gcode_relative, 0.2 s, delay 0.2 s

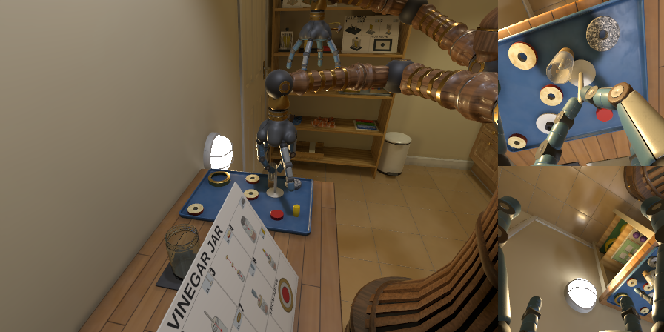R 688 -320 359, 0 0 -100, 0 100 0, 195, tips 0 -110 179, 109 0 179, 0 109 179, -109 0 179. L 631 162 110, 0 0 -100, -71 -70 0, 5, tips 0 12 178, 133 0 167, 0 -12 178, -134 0 167. Base. Camera 299 912 586, 44 -75 -50, -87 -50 -2

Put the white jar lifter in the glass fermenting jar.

T2 G91 G1 X0.3 Y0.0 Z14.4 A0.0 B0.0 C0.0 S0.0
T2 M100 (index) -3.7 0.0 1.8
T2 M100 (ring) 3.7 0.0 1.9
